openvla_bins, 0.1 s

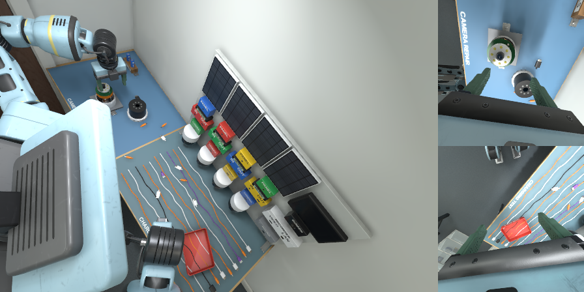R -178 291 602, -32 43 84, -2 -89 45, 110. L -452 -260 893, -31 42 86, 79 -39 47, 84. Base. Camera 940, 32 -43 -84

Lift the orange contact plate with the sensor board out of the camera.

128 128 128 128 128 128 255 118 124 125 126 131 134 195 128 128 128
